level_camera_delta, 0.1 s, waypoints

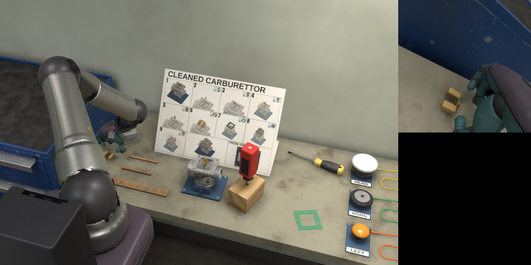R -317 1069 1151, -3 100 1, -88 -3 47, 29, tips 16 16 107, 16 78 108, 6 43 74, -10 40 66, -21 39 60. Base. Camera 1097, 0 65 76, 100 0 0

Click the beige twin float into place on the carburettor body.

R498502501500499500501t500500500i500500500m500500500r500500500l500500500 B500500499
